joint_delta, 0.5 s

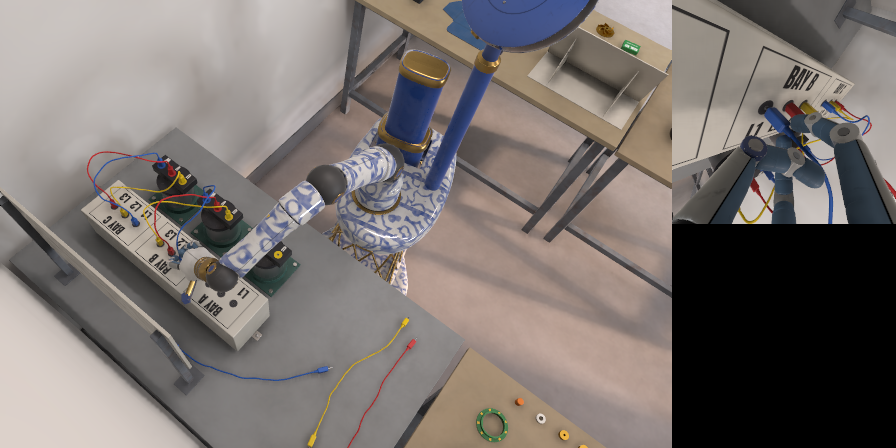R joints 15 50 -11 68 -43 66 104, 550 -388 180, -21 -71 -68, -19 -65 74, 24, tips 0 28 102, 14 8 146, -14 8 146. Torso joints 512. Base. Camera 963 143 1488, -47 -13 -87, -42 91 8

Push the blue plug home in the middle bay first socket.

R500501500499500500500477i482489487m519490487 B500500500
